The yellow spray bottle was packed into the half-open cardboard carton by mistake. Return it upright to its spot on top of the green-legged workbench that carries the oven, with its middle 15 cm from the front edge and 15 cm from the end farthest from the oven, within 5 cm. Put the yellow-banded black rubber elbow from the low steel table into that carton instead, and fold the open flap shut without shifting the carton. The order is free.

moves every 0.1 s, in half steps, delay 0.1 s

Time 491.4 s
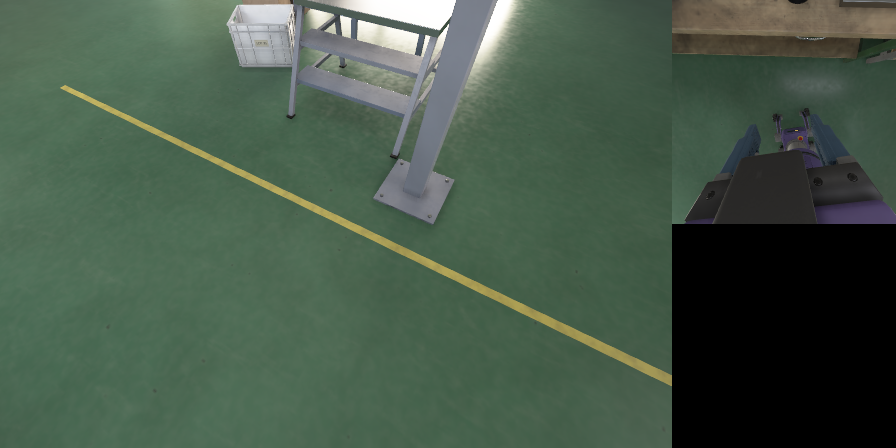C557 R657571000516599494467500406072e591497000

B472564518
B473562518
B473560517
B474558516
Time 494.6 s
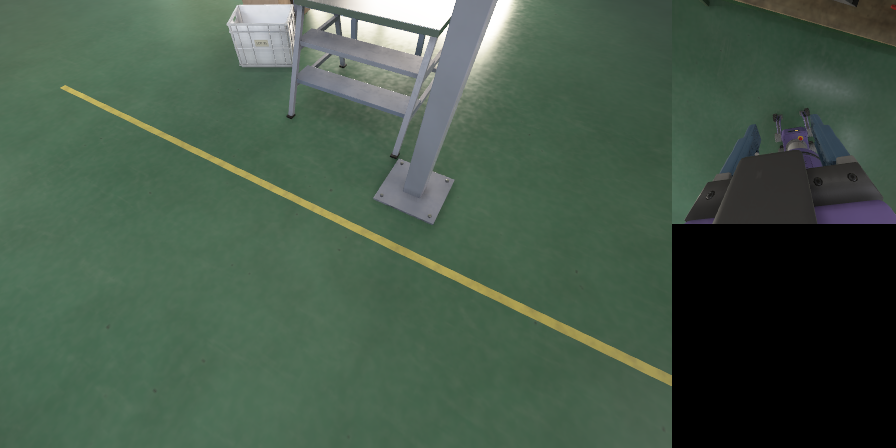C557 R668571000517599498488500401072e599497000

B519541510
B520544511
B521546511
B523548511
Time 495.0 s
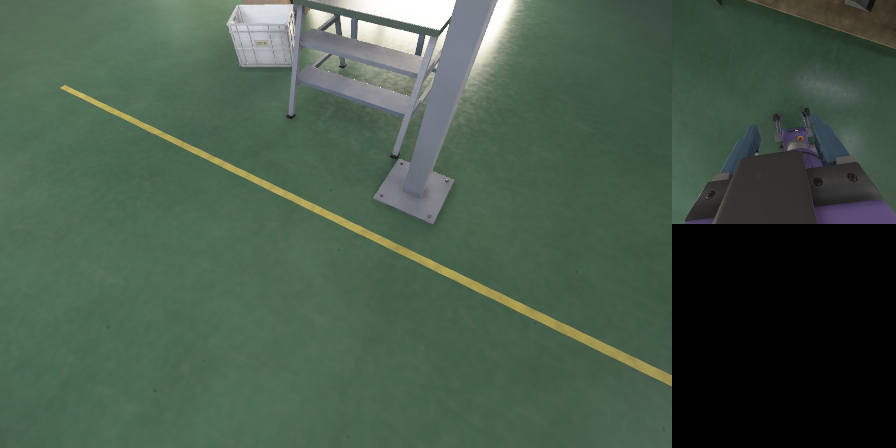C557 R680571000517599499491500400072e610497000

B524550512
B524552513
B525554513
B526556513
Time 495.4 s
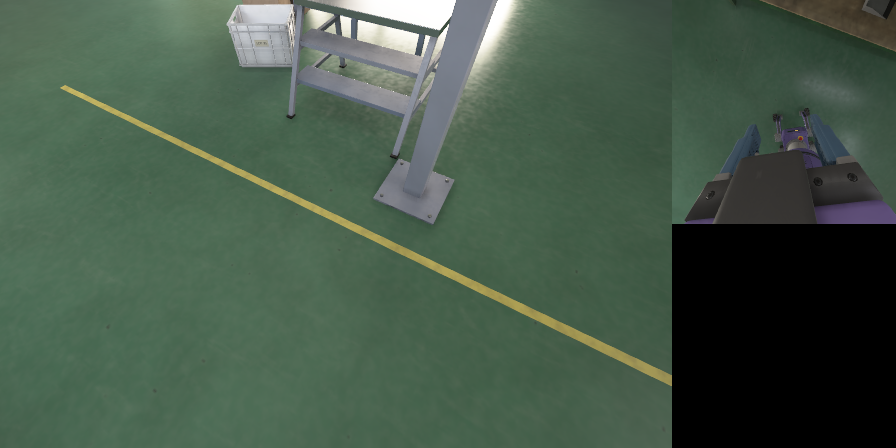C557 R691571000517599499494500400072e620497000

B527558514
B527560514
B528561515
B529563515
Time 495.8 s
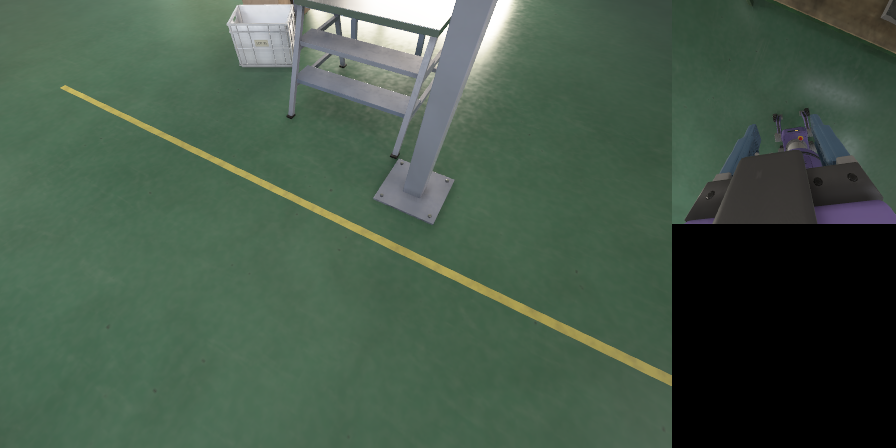C557 R704571000517599500499500400072e633497000

B529563515
B530564516
B530565516
B530566516
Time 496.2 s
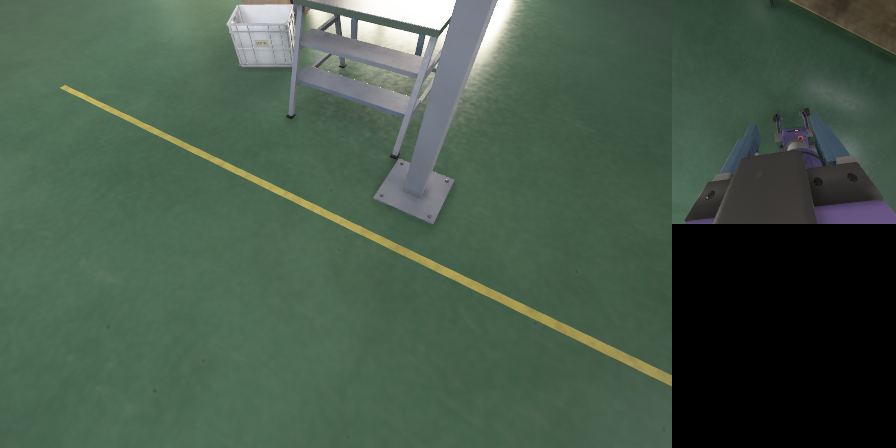C557 R719571000517599501504500400072e650497000

B530567516
B531567516
B532569516
B532569516
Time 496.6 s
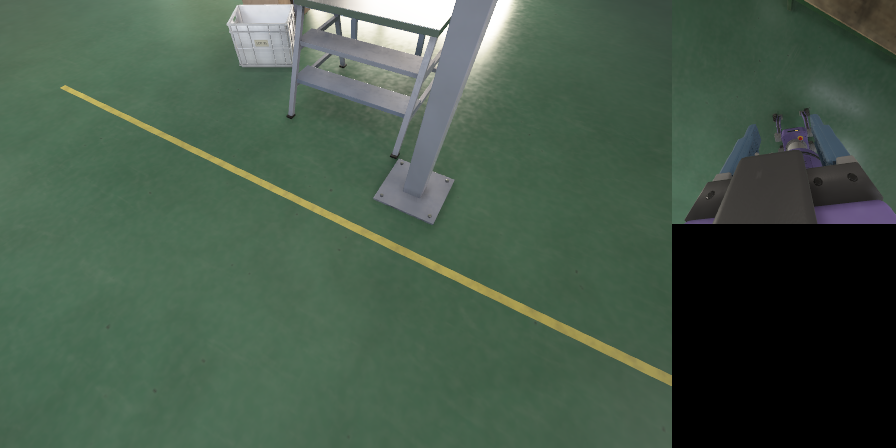C557 R729571000517599502508500400072e659497000

B531569517
B531569517
B531568516
B532568516
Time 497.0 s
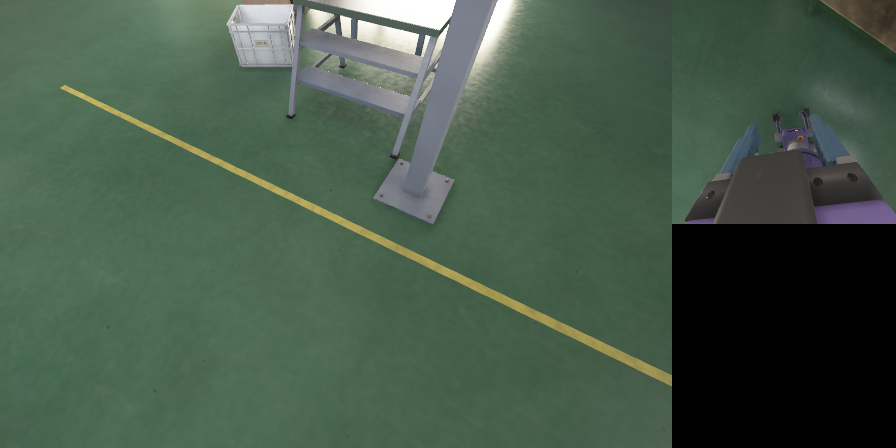C557 R741571000517599502514500401072e672497000

B531568516
B531567516
B531567516
B530566516
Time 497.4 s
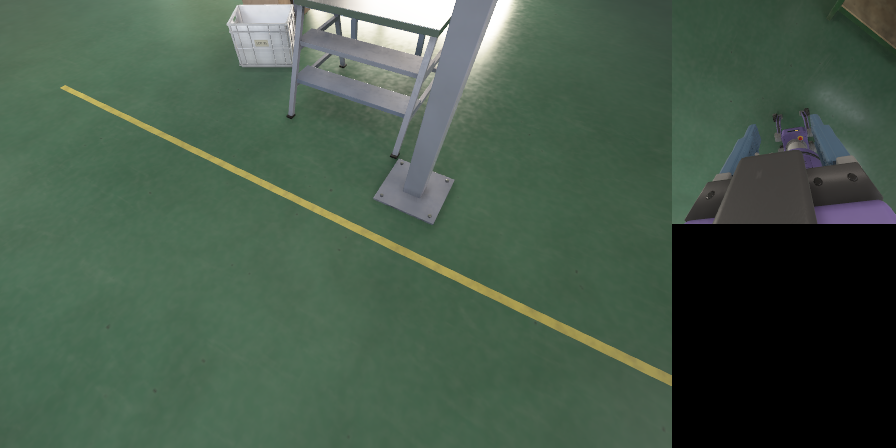C557 R748571000517599503518500402072e679497000

B529565516
B529564516
B529562515
B529561515
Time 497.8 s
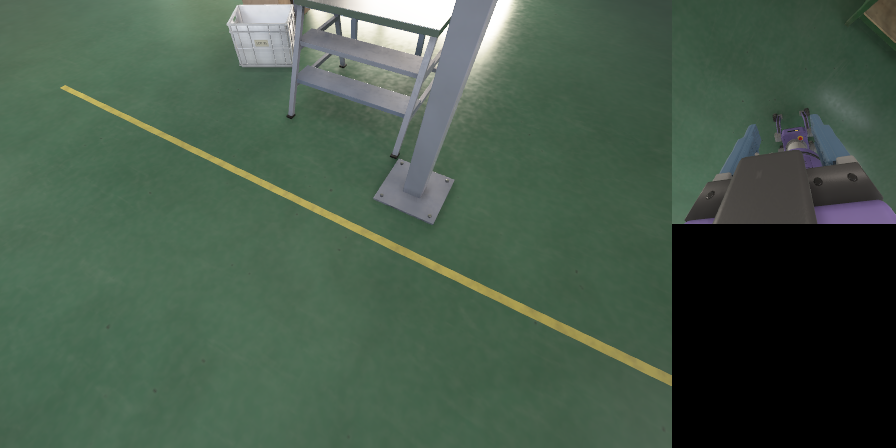C557 R753571000517599504523500403072e685497000

B527559514
B526558514
B526557514
B526556513
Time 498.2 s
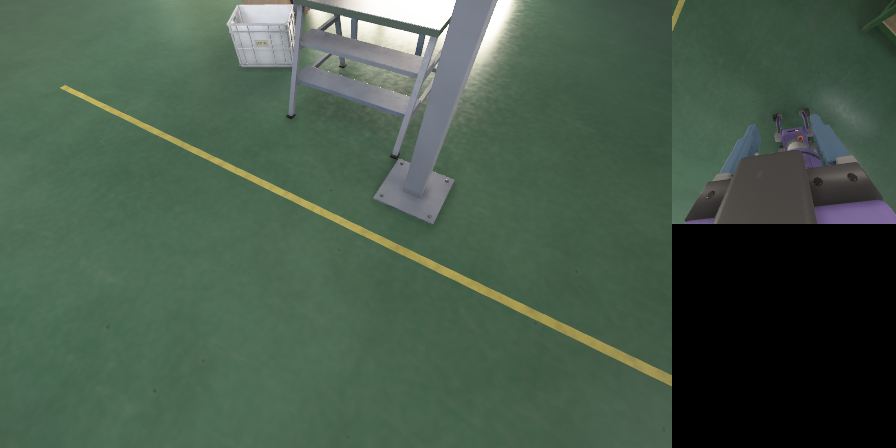C557 R757571000516599505528500404072e690497000

B525553512
B524551512
B522549512
B521546511
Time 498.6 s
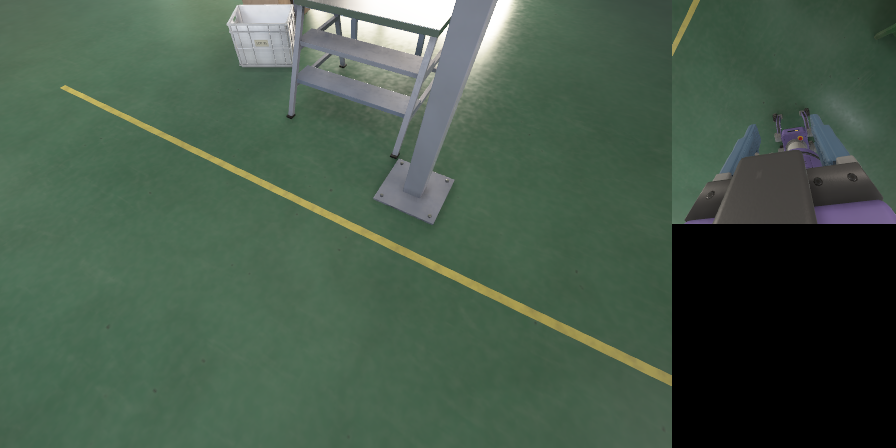C557 R760571000516599505531500405072e694497000

B520544511
B520542510
B519539509
B517537509
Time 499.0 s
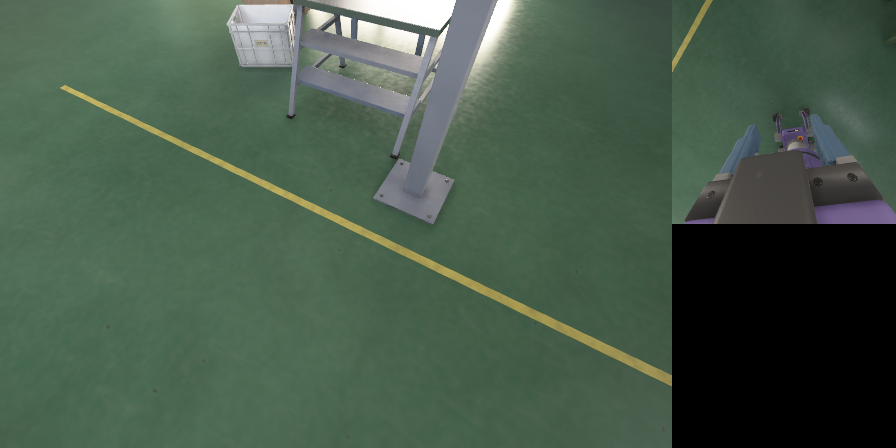C557 R760571011516599506534500406072e695497000

B516535509
B515532508
B513528507
B512526506
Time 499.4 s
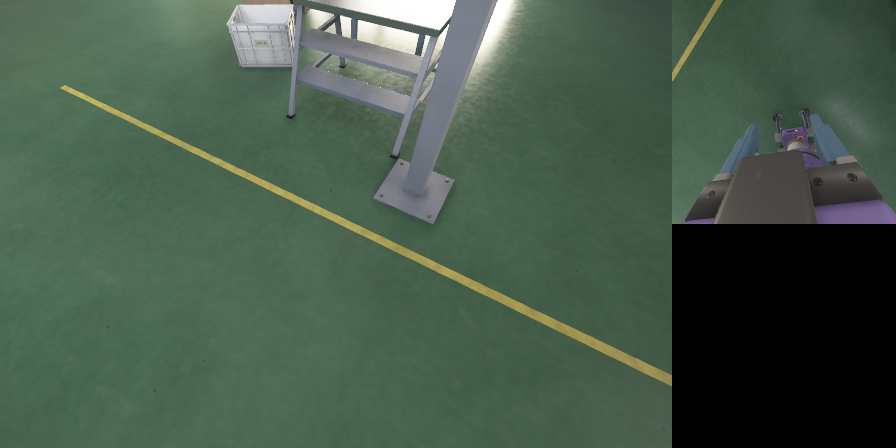C557 R760571033516599506537500407072e696497005

B511523505
B510520505
B508517505
B506514504
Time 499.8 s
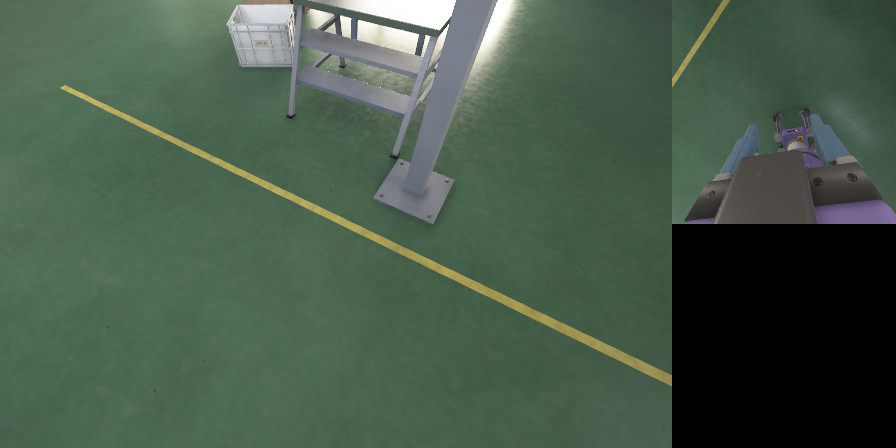C557 R760571045516599506538500408072e697497016

B505512502
B504509502
B503505501
hold
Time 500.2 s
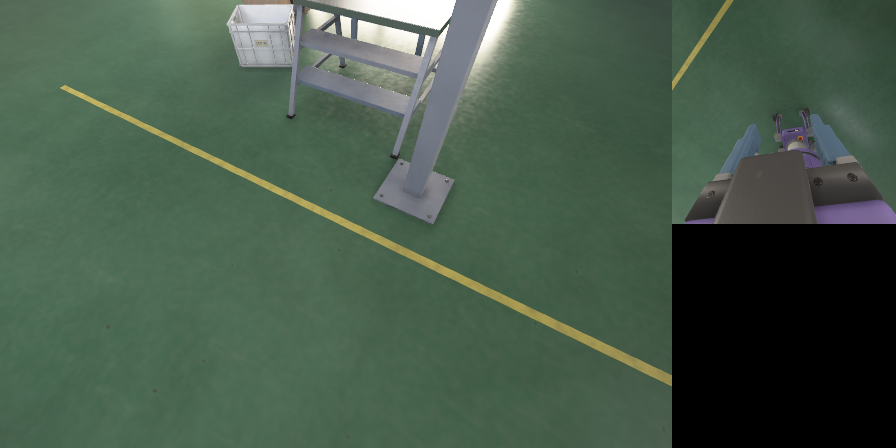C557 R760571050516599506539500408072e697497021

B501501501
B503502501
B507504502
B510506503
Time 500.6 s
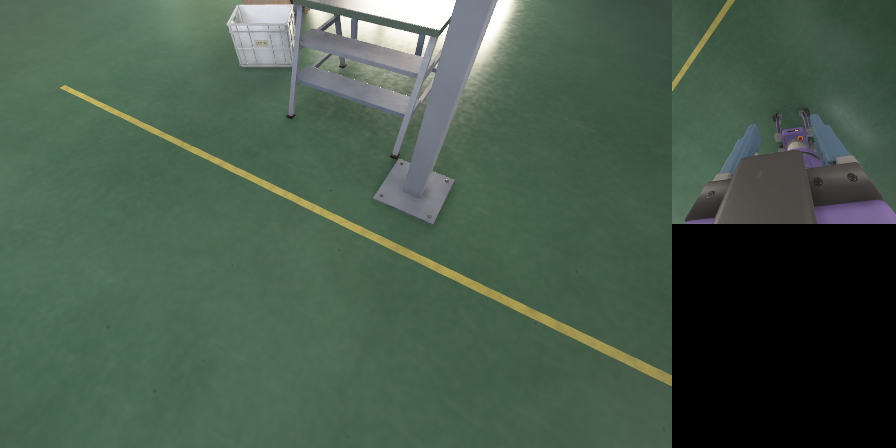C557 R761571051516599507539500408072e697497022

B512508503
B515509504
B519510505
B521512505
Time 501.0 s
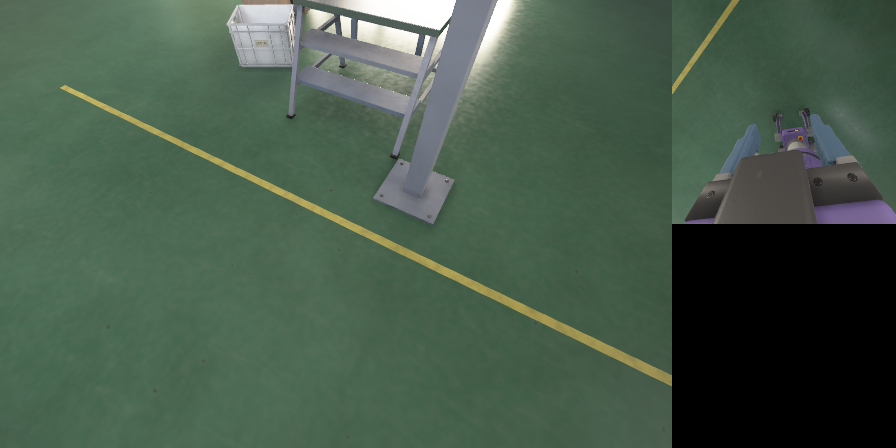C557 R764571058516599507540500408072e700497028

B524514506
B527516507
B529517508
B532518509
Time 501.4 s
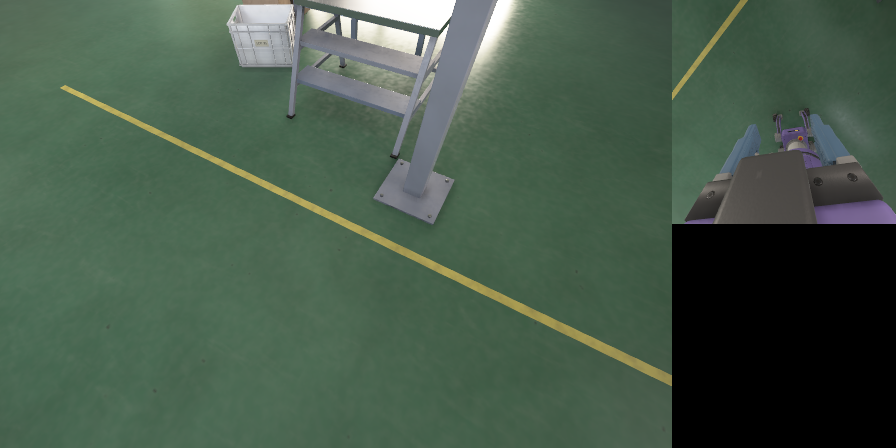C557 R772571073515599507542500409072e709497042

B534520509
B537522509
B539523510
B541524511
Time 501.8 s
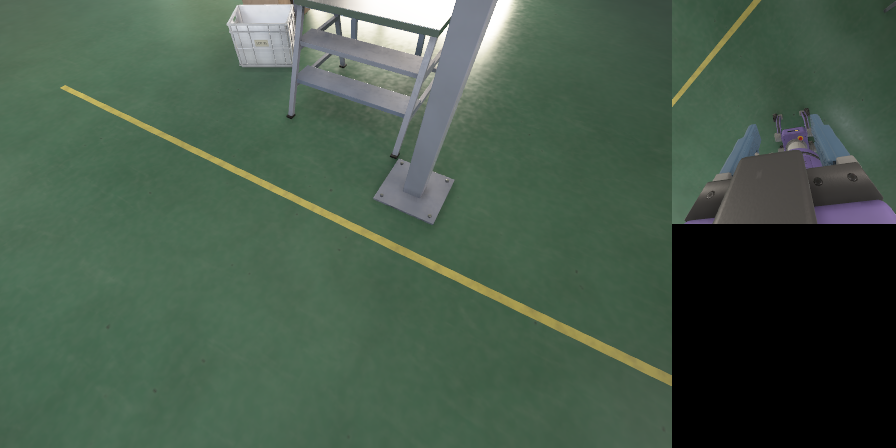C557 R780571092515599508545500411072e719497060

B544526512
B546527512
B548528513
B550530514
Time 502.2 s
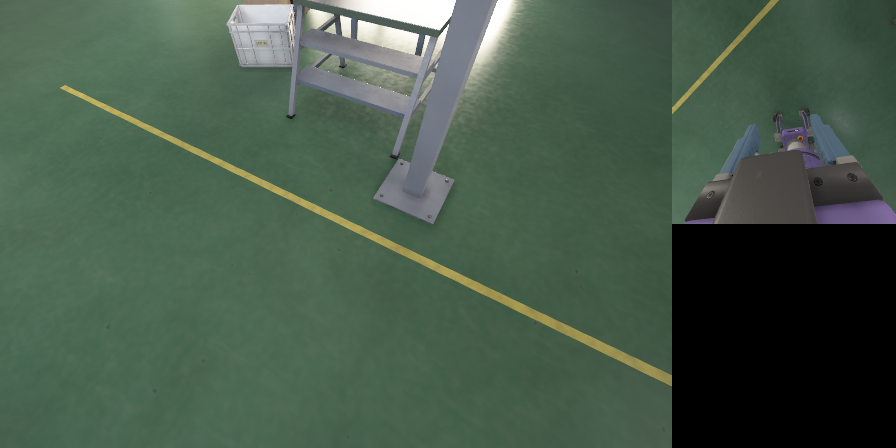C557 R790571116515599508548500412072e730497082

B552531514
R498498503 B553532514
B555533515
B557533515
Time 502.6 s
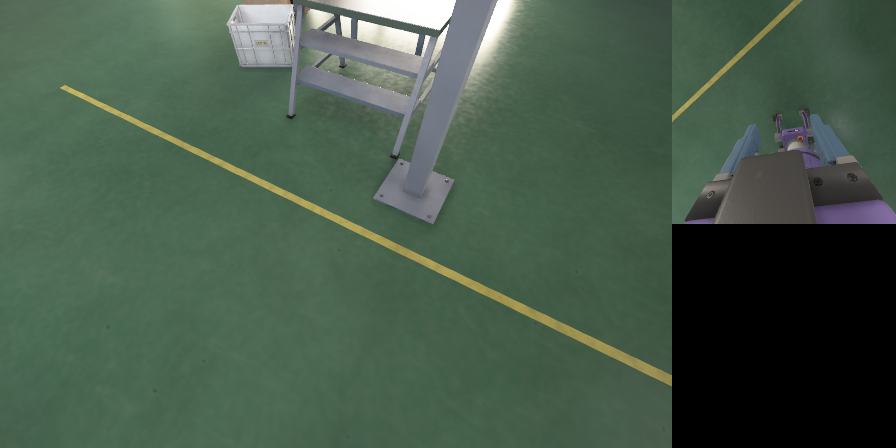C557 R801571145515599509552500415072e742497108

B558534515
B559535516
B560536516
B561536516
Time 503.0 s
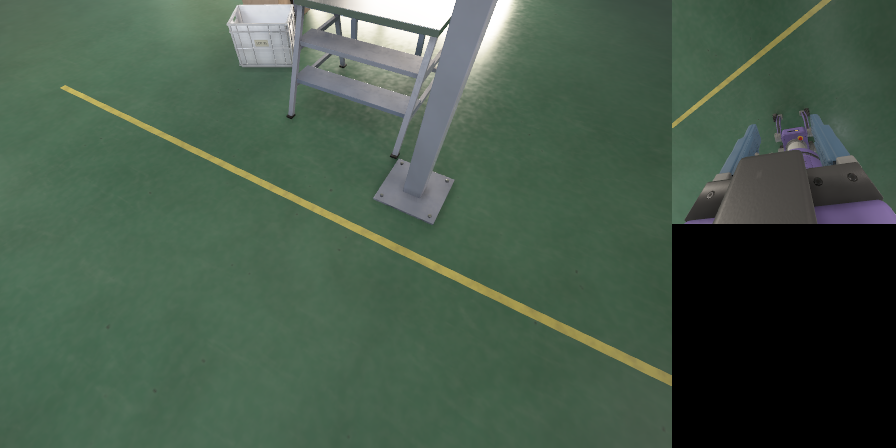C557 R810571173514599510556500417072e752497130

B562537516
B564538517
B564538517
B564538517
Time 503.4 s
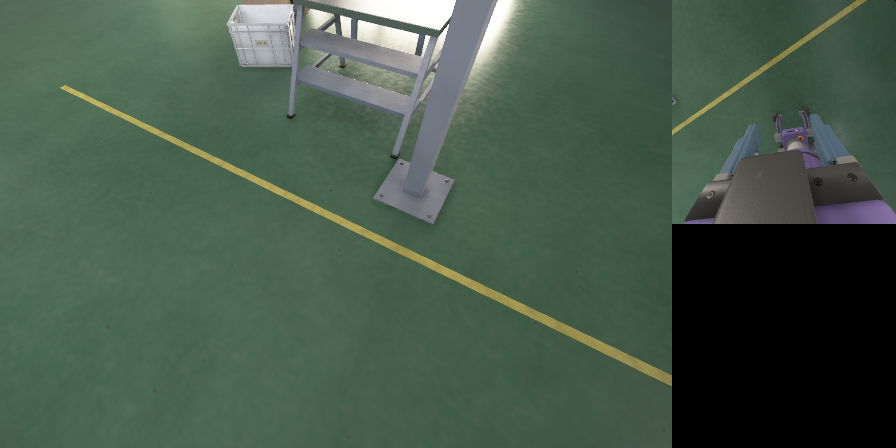C557 R821571213514599510560500420072e766497170

B564538517
B565539518
B565539518
B565539517
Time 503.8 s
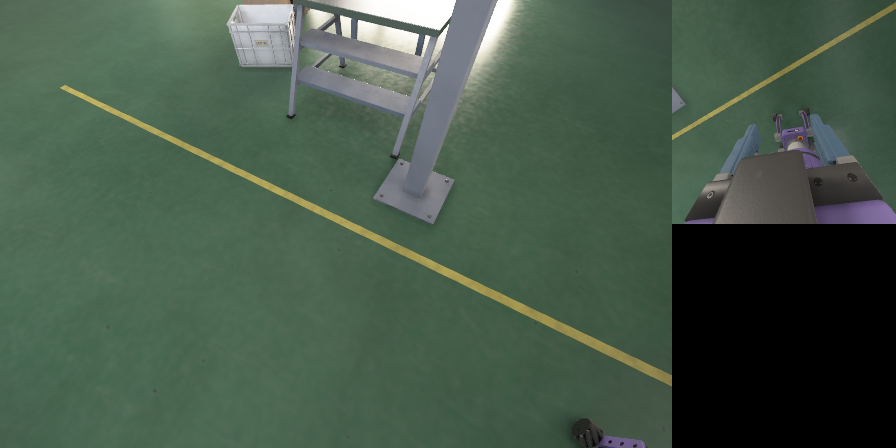C557 R828571250513599511565500424072e776497204

B564538517
B564538517
B564538517
B563538517
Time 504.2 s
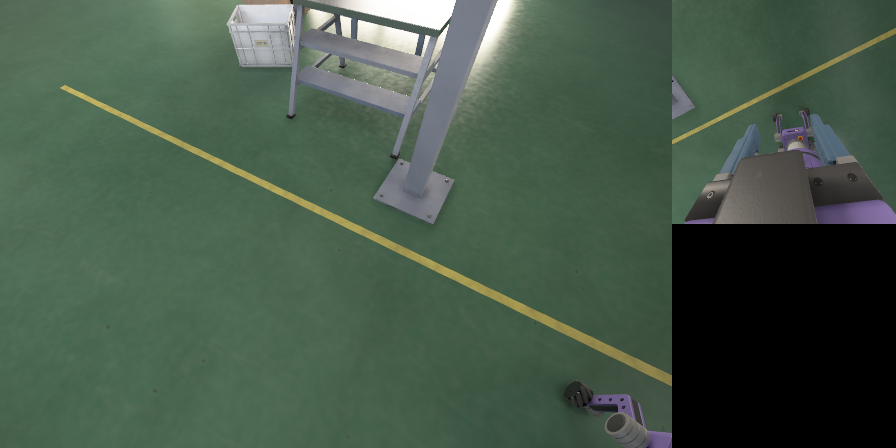C557 R833571282513599512568500427072e782497230

B562537517
B562537516
B561536516
B560536516
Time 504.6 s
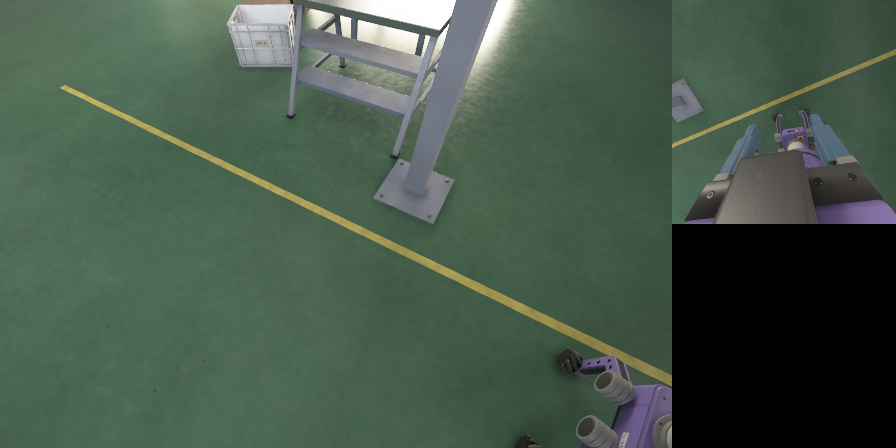C557 R837571318512599512572500430072e789497263

B559535516
B558534515
B556533515
B554532515
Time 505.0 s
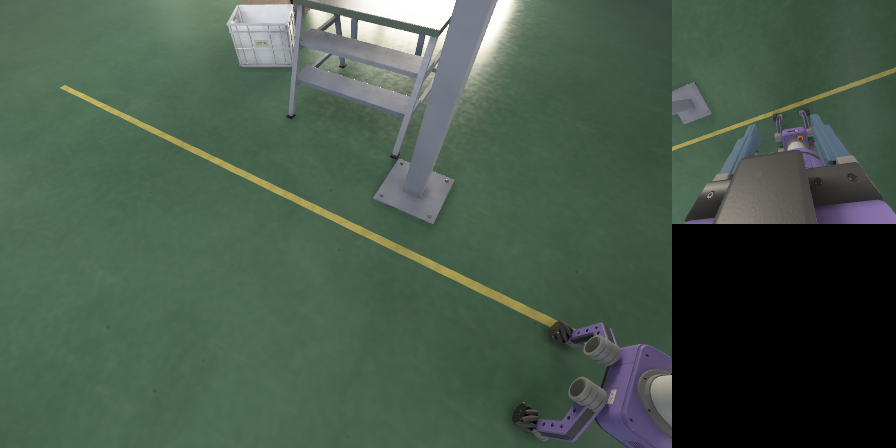C557 R839571352511599513575500434072e793497295

B553531514
B550530513
B549529513
B547527513
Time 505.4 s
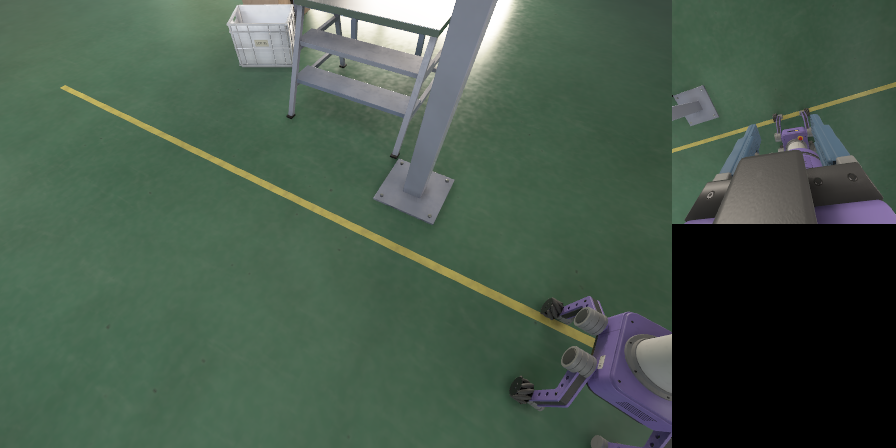C557 R839571386511599513578500438072e797497331

B545526512
B543526511
B541525511
B537522510
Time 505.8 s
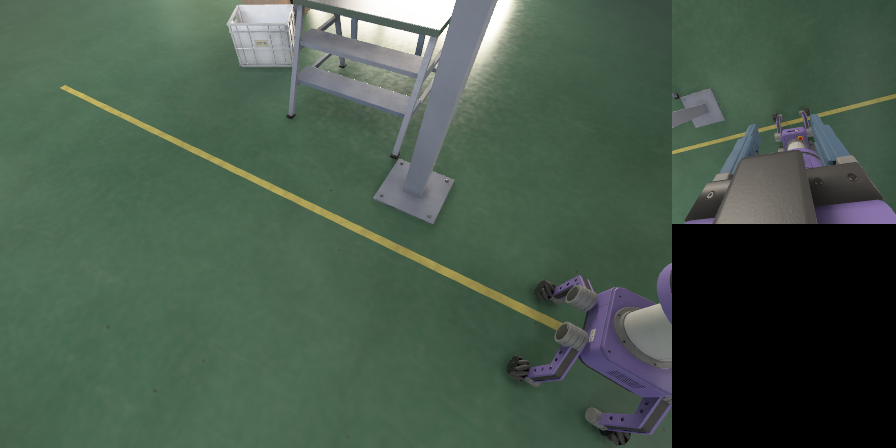C557 R839571408510599514580500440072e798497349

B535520509
B533519509
B531518508
B528517507
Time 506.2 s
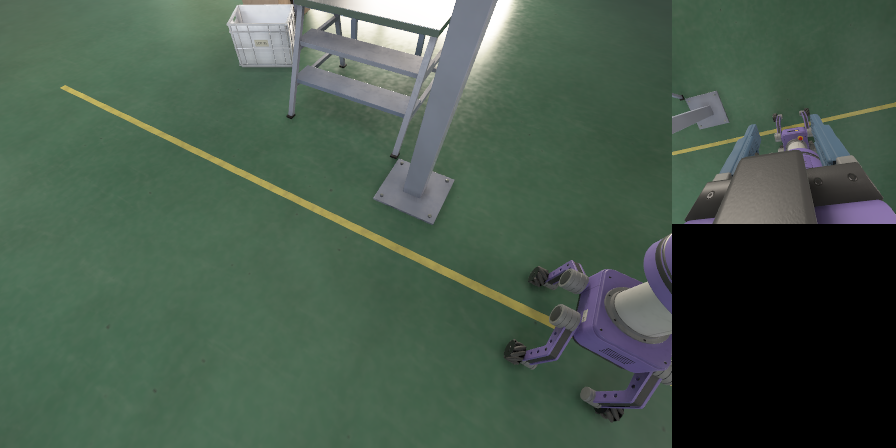C557 R837571428510599514582500442072e798497368

B525515507
B523513506
B520511505
B517510505
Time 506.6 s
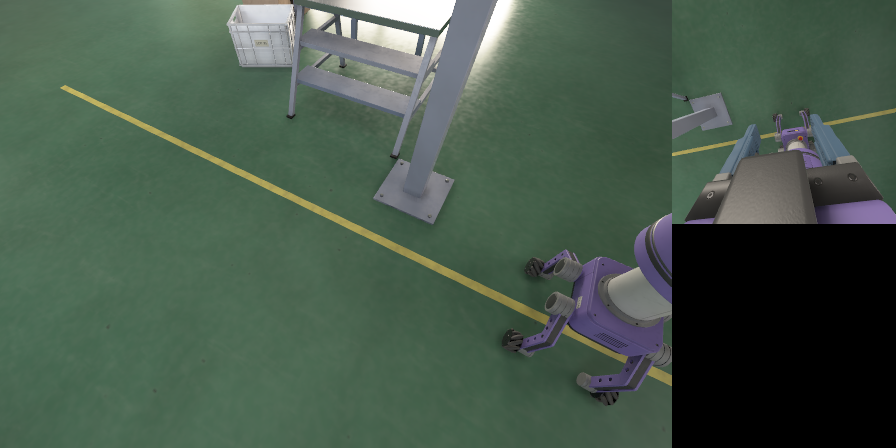C557 R836571444510599514583500444072e798497385

B514508504
B511506503
B508505502
B505503501
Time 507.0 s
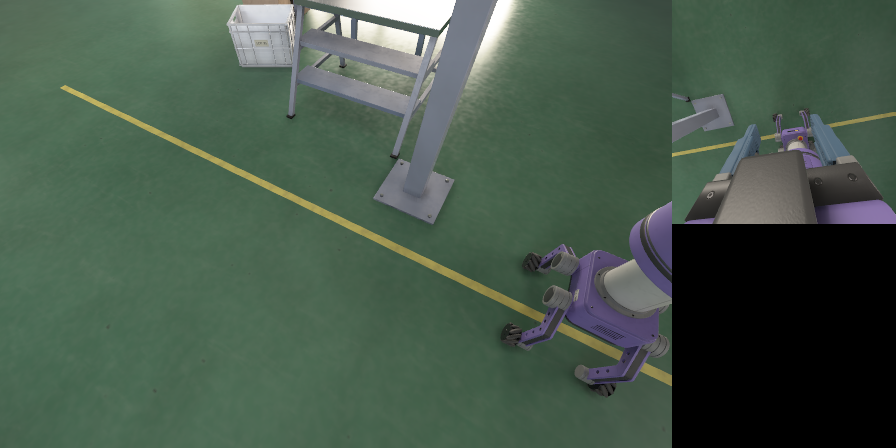C557 R835571450509599514583500445072e798497390

hold
B502500501
B504500501
B507500502
